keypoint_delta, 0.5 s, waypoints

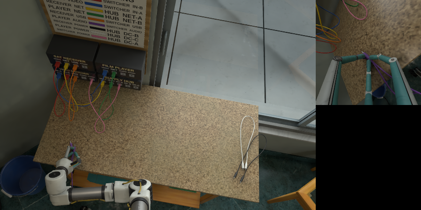R -331 1404 393, 1 75 66, -1 66 -75, 12, tips 0 -19 199, 9 5 200, -6 5 199. Base. Camera 1419, 8 89 44, 100 -8 0

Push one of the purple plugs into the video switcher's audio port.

R524501532547508483539492502t500500500i494500498m506501498 B500500500
